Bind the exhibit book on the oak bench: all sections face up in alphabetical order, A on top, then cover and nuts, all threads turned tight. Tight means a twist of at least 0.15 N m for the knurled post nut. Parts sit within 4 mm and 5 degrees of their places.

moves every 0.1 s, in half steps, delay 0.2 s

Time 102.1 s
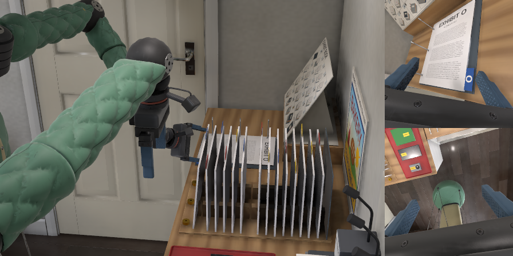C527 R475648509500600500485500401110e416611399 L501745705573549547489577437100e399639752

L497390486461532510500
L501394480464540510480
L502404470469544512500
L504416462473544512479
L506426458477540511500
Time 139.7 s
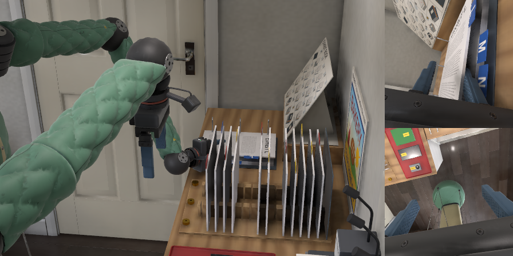C527 R475648509500600500485500401110e416611399 L520753712575513565497599483044e421652740

L450494467472500504500
L446486463468500504500e473478520
L450476465464500504500
L463450474460498506500
L471428486458496506497
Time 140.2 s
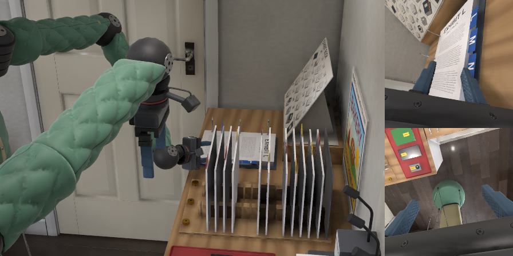C527 R475648509500600500485500401110e416611399 L510752705575529560495593462044e414649744

L484400493456490504500
L490386497454480503500
L494384492456468500493
L495394486460460500486
L498400466464452496500
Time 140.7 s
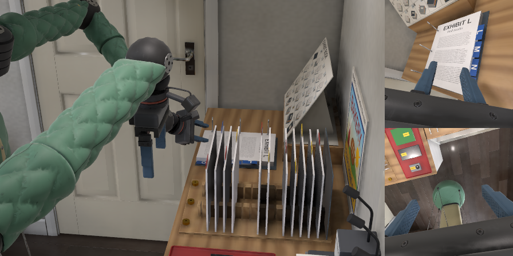C527 R475648509500600500485500401110e416611399 L504730702567553552497571430035e396637753

L503402446466448494493e553488483
L506406424467448492500
L509404409467448488495
L507418403469446486500
L509426401471446482500
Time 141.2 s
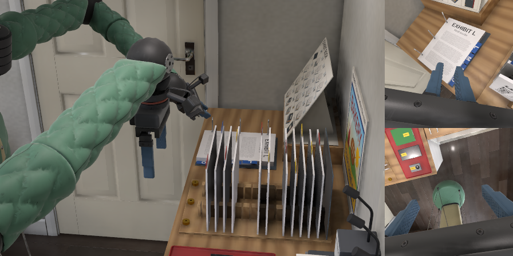C527 R475648509500600500485500401110e416611399 L505706690547568556533545417015e399632753

L509450403475448479500e603502448
L511470401475446477500
L511488401479446477500
L510498397483444477500
L510506395489444479500e613528414
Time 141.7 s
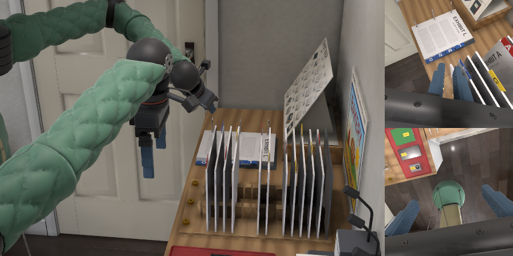C527 R475648509500600500485500401110e416612399 L507693665533576557574516435015e421632742

L510512391493444484500e621506399
L508520389495450490500e620492387
L508524387498456494500e614480384
L505524410500470498500e589480401
L505516438500482500500e560490427
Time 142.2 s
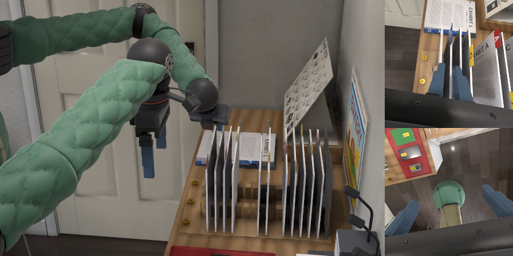C527 R475648509500600500485500401110e416611399 L510697638516577562597500476015e448635721

L500508468
hold
hold
hold
hold
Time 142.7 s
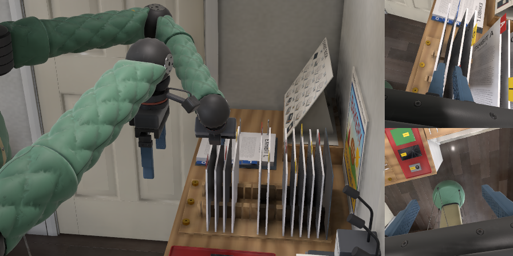C527 R475648509500600500485500401110e416611399 L511700626508576564599500487015e461632707

hold
L500500498
hold
hold
hold
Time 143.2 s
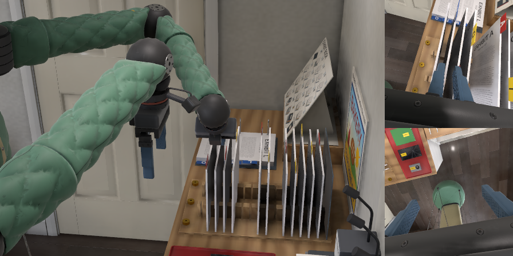C527 R475648509500600500485500401110e416611399 L512701626508577564599500487015e461632707

L498508500e509500487
L498520500e511494485
L498538500e519482475
L498550500e521478473
L498554500e519492475
L496546500e513508481
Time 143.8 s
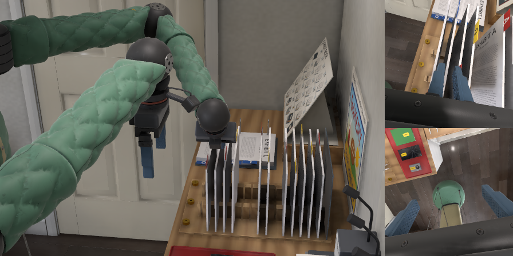C527 R475648509500600500485500401110e416611399 L512705627508577564599500487015e462630705

L496534502
L498514500
L496506500
hold
hold
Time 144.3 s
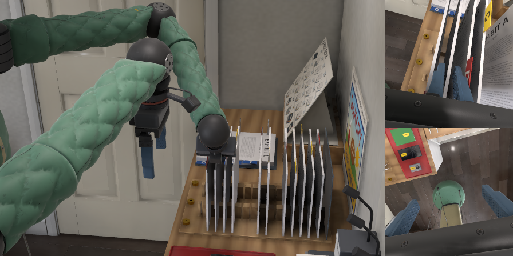C527 R475648509500600500485500401110e416611399 L512716627508576564599500487015e464630703

L498496500500500500485
hold
hold
hold
hold
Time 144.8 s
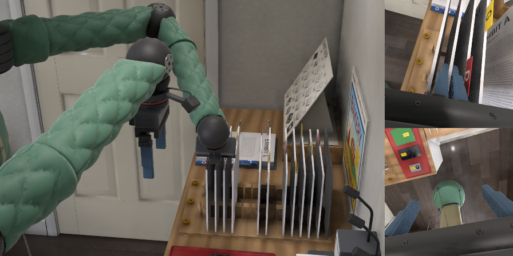C527 R475648509500600500485500401110e416611399 L512716627508577564599500487004e463630703

hold
hold
hold
L496496500
hold
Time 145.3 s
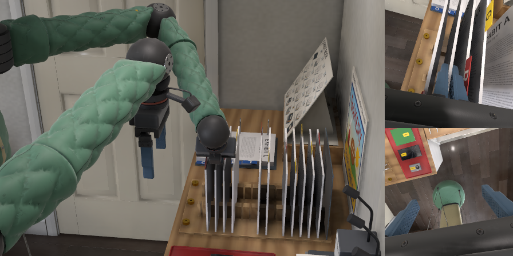C527 R475648509500600500485500401110e416611399 L512716627508577564599500487004e464630703

hold
hold
L498494500
L498478500
L498456500
L498422500e502468500
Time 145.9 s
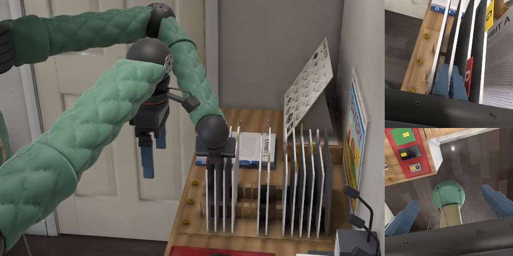C527 R475648509500600500485500401110e416611399 L511716627508577564599500487004e463630703

L498394504e496454506
L499376516e487448517
L502366534e477448527
L503366554e466446538
L506366568e458436542
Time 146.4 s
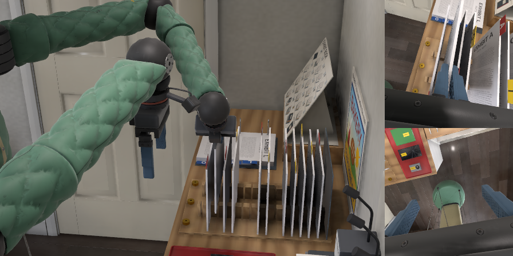C527 R475647509500600500485500401110e416611399 L512696628508577563599500487004e460621707

L506368578e452430543
L506372578502502500500e452422535
L506392578502510504500e450440537
L504418578505520510500e452464537
L502456576507532520500e456472532
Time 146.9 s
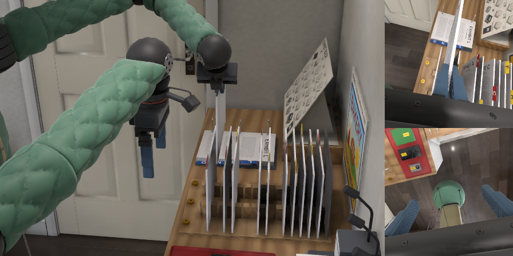C527 R475648509500600500485500401110e416611399 L514664646509577563599500486004e447604720

L500482574510540528500e459476528
L498500572514544533500e469486520
L498508568518544535500
L498514566522542535500
L498518568524542535500
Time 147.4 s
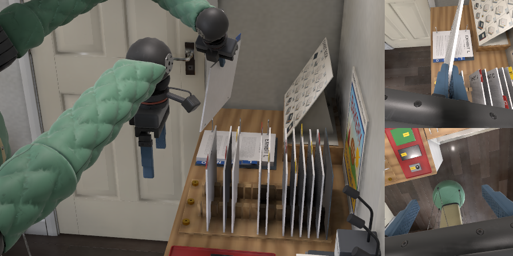C527 R475648509500600500485500401110e416611399 L515654665513575565589520459004e433597731

L498522566526542533500
L498528566530542530500
L498534566532542528500
L500542566533542526500
L502558566535542522500
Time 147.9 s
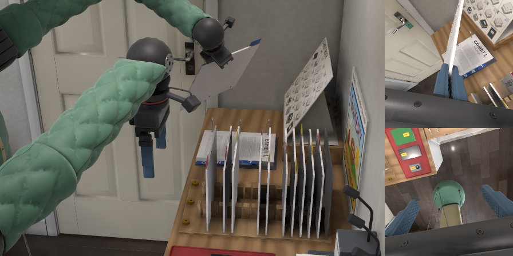C527 R475648509500600500485500401110e416611399 L515660684519564574558554439004e424601738

L504572564537542520500e481548519
L501584560535538518500e481560519
L501590556533534514500e487550513
L503604550535536510500e498538504
L504618544538540508500e510532497
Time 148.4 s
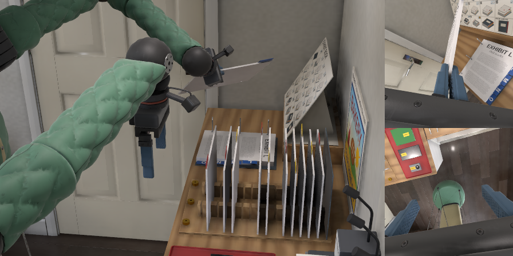C527 R475648509500600500485500401110e416611399 L517677701537545581522580445004e415611745

L504630534542542506500e531526486
L503634522542540504500e555530473
L503636510542536502500e584532455
L502638500540530500500
L502630494534522498500
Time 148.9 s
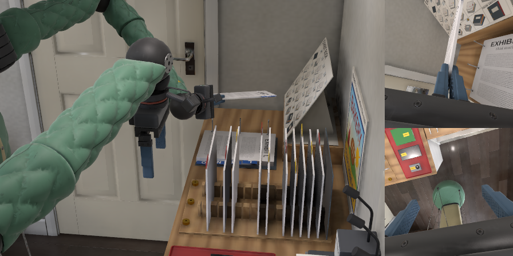C527 R475647509500600500485500401110e416611399 L519707711563521575502596471004e415620745

L500614494526512499500
L498584496518506497500
L496550496510502497500
L494520498e519530483
L496502498502500500500e510516491
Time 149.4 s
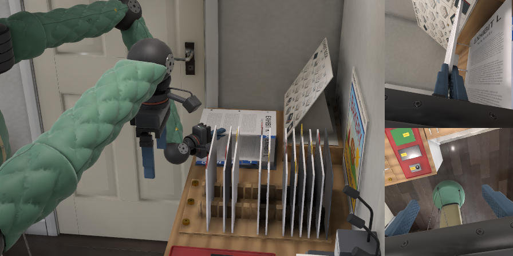C527 R475648509500600500485500401110e416611399 L520738712575501566500600498004e435633733

Le510512491
hold
L500496500502500498500
hold
L498494498e500516498
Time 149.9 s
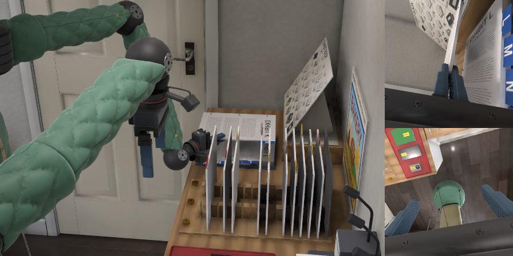C527 R475647509500600500485500401110e416611399 L519741711575501566499600499004e436636732

L498492496502502498500e494518502
L498492498e494518502
L500494496e498514500
L500498498500502498500e498514500
L500508498498502498500e496522500
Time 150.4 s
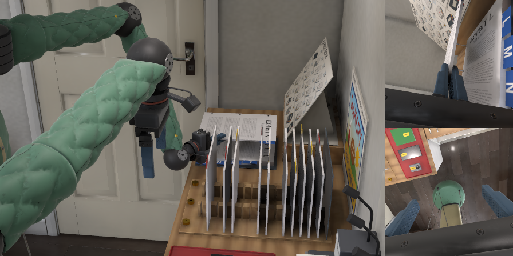C527 R475648509500600500485500401110e416611399 L520741711576500566500600499004e433638734

L500518498494500500500e494530500
L498528498490500501500e492534500
L498536500486500501500e490538501
L496536502486500501500e490536501
L498526502490500501500e492528500
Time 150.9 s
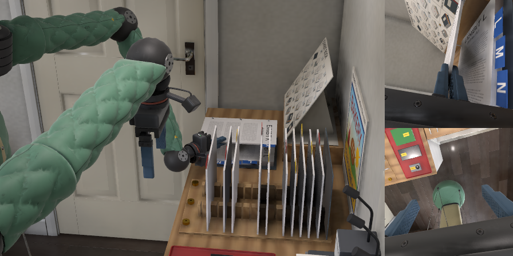C527 R475648509500600500485500401110e416611399 L520745711576504565499600495004e429643736

L498512500494500500500e496522498
L498502498e506510494
hold
hold
hold
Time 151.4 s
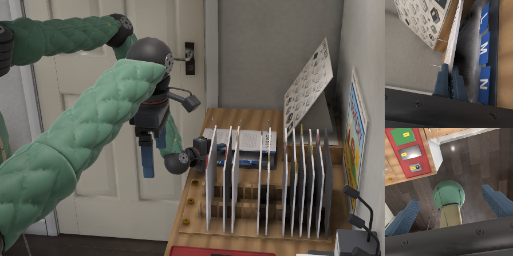C527 R475648509500600500485500401110e416611399 L520752712576511564498599485004e425648738

L498494498
hold
L498492496
hold
hold
hold
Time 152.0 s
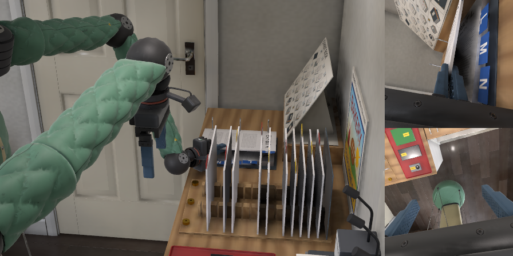C527 R475648509500600500485500401110e416611399 L520752711576511565498599485004e425648737

L498496498500500500539
Le504510496
L498496498
hold
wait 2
Le506512494
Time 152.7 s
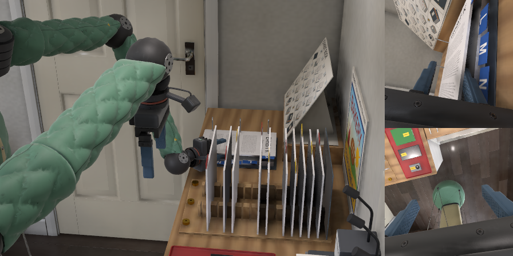C527 R475648509500600500485500401110e416611399 L520752711576512564498599485044e425649738

L498496498
L494496496498500500500e494516500
L485494491494502500500e494506502
L471494482486500501500
L458494470478500503500
L448494463470500506500
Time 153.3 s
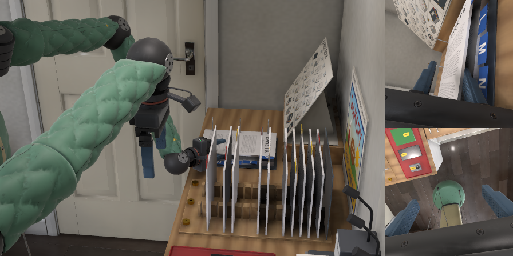C527 R475648509500600500485500401110e416611399 L519752711576513564497599483044e422650739

L446488463466500506500
L454470468464500504500
L465448478464500504500
L477422487460496506497
L484400495456490506500
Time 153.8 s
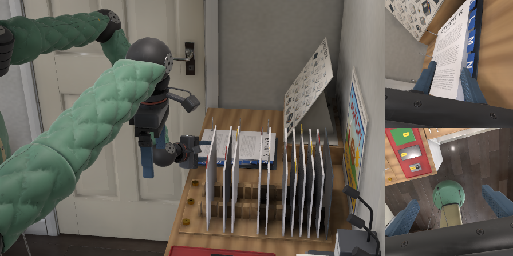C527 R475648509500600500485500401110e416611399 L508750703575532559494591459043e413645745

L492390498456480504500
L494390498458468500495
L505394486460460498488
L520402471464454498500e536482490
L539408448468452496494e577488474
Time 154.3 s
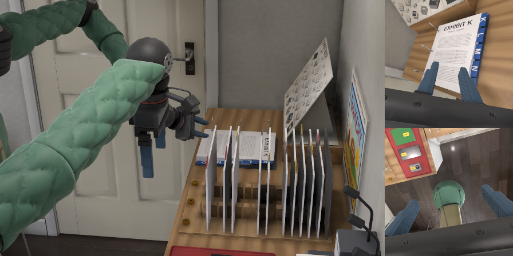C527 R475647509500600500485500401110e416612399 L504726701566555552499569428035e394634754

L558408427469450492500e610488458
L567414410469450490494
L571416404471452488500
L571430400473452483500
L572446398473450481500
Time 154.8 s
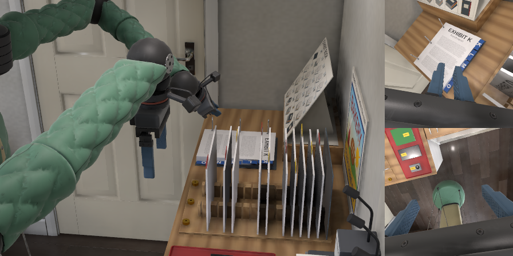C527 R475648509500600500485500401110e416612399 L515703687546568556535544417016e410630748

L574466398475450479500e625510413
L576484396477450477500e623512405
L578496396481450475497
L578502396485448477500
L580506391491448480500
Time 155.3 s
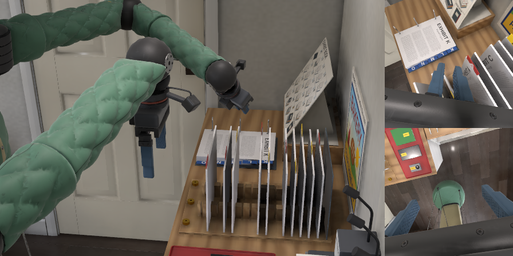C527 R475648509500600500485500401110e416611399 L535692661533576557574517435016e439631729

L582514389495448486500e616532351
L582520387497452490500e611524338
L578524392500462496500e597500338
L563524410500474498500e580480353
L547514437500486498500e554480391
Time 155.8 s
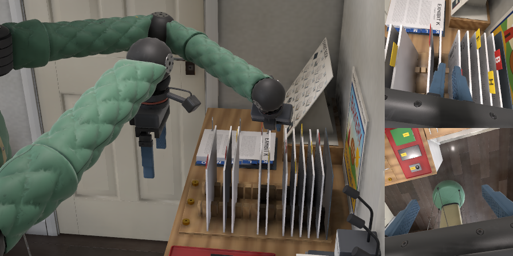C527 R475648509500600500485500401110e416611399 L556696634516577562597500474013e467637697

L526504467500494498500e532494428
L509502487
hold
hold
hold
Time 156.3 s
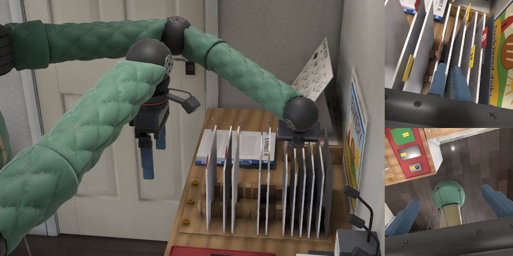C527 R475648508500600500485500401110e416611399 L567700619508576564599500488013e477633677

hold
hold
L498498502
hold
hold
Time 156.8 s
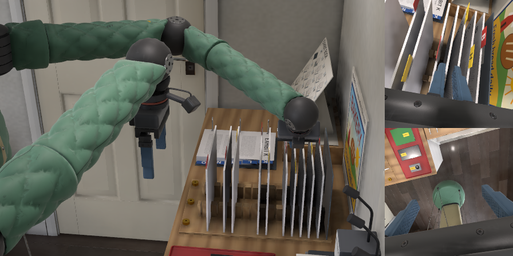C527 R475648509500600500485500401110e416611399 L567700619509576564599500487013e478634676

L498498502
hold
L498500500
L496508500
L496520500
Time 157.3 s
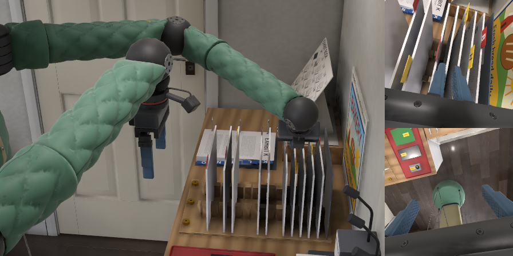C527 R475648509500600500485500401110e416611399 L567701619509576564599500487013e477634677

L498538502
L498552500
L498556500
L498548502e508526471
L498530502e507518476
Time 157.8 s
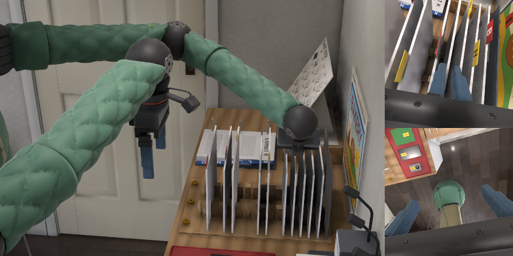C527 R475648509500600500485500401110e416611399 L567708619508576564599500487013e478638676

L496514502
L496506500
hold
hold
L498496502500500500487
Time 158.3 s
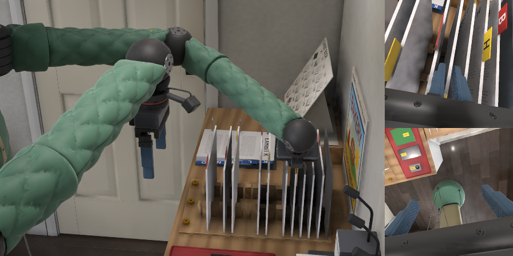C527 R475648509500600500485500401110e416611399 L567716619509576564599500487013e478641674

hold
hold
hold
hold
hold
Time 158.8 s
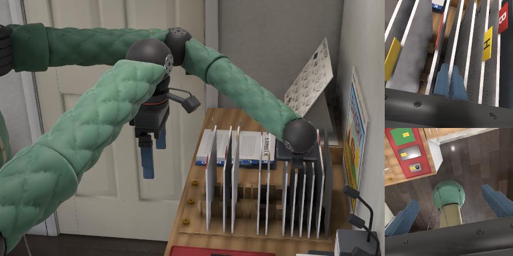C527 R475648509500600500485500401110e416611399 L567716619508576564599500487004e478641674

hold
hold
hold
L496496502
hold
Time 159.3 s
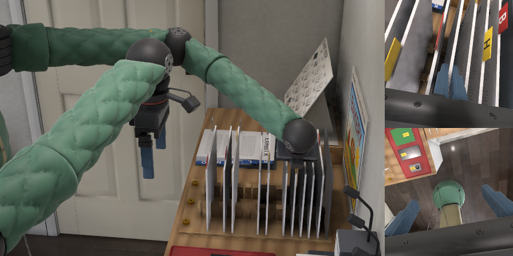C527 R475648509500600500485500401110e416611399 L567716619508576564599500487004e478641674

hold
hold
L498492500
L498478500
L498456500
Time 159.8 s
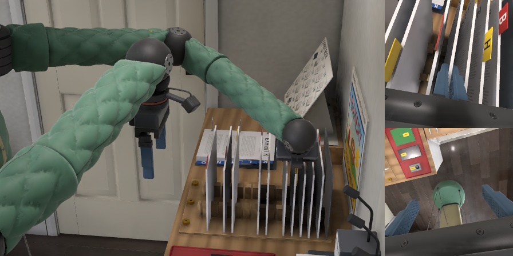C527 R475648509500600500485500401110e416611399 L567716620509576564599500487004e478641675

L498422502e507470490
L496392506e508456494
L499370518e502446504
L500368534e497448514
Re508510506 L505364558e491444523
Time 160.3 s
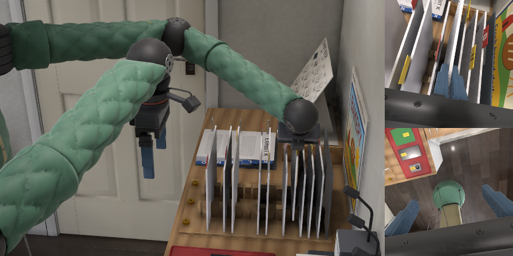C527 R475648509500600500485500401110e416611399 L567700620508577564599500487004e477634677

L506368570e486446529
L508364578e484442529
L502372580500502502500e482444529
L488394581502512506500e474444537
L473420584505522510500e465450550
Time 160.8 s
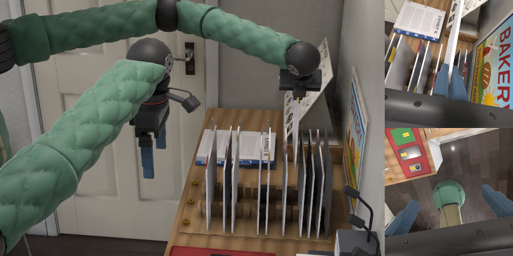C527 R475648509500600500485500401110e416611399 L569666636509577563599500487004e472619688

L453456585507532520500
L439482586510540530500
L432504582514544533500
L432510580518544535500
L432516580522542537500e453496553
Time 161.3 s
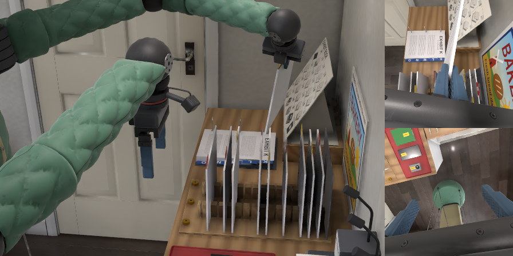C527 R475648509500600500485500401110e416611399 L560653658513575565591517462004e460608706

L436520576524540535500e454494547
L436524574528542533500
L434528576530544532500
L434536576532542528500
L436546578533540526500
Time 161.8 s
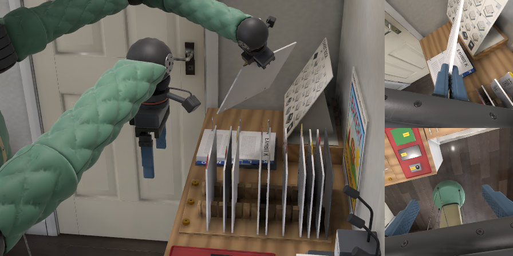C527 R475648509500600500485500401110e416611399 L544659678518565574561551439004e444607724

L440560575535540524500e446522543
L442574573537540520500e444524541
L442590571539540518500e444534539
L446602565537538514500e450540533
L451616559539540512500e457544526
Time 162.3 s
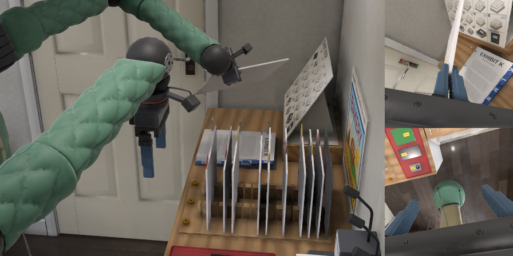C527 R475648509500600500485500401110e416611399 L529675698536546581524579444004e425612740

L461624548541540510500e479540513
L472632536542540506500e508534498
L483634521542540502500e539532482
L492638508540534500500e568540462
L498640500538526500500e595548445
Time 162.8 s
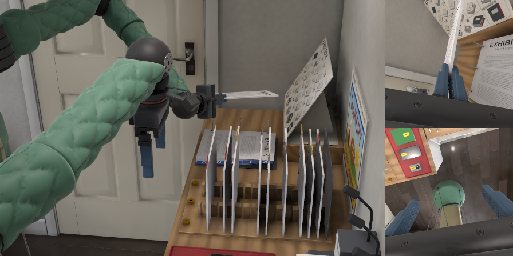C527 R475647509500600500485500401110e416611399 L520706711562522575502596471004e413623747

L502622496532516498500e603556434
L502598496524508497500e589556437
L496568496514504497500e558552455
L496534496506500498500e531534474
L494508500e513522487
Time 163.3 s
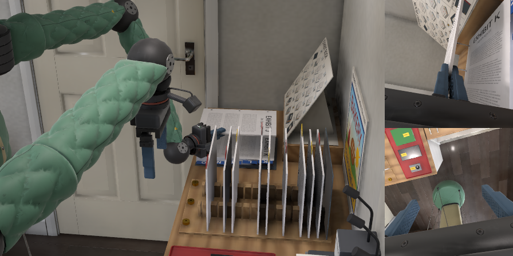C527 R475648509500600500485500401110e416612399 L520738712575501566500600499004e430634736

L498498500
L498496500502500500500
hold
hold
L500494498502502498500
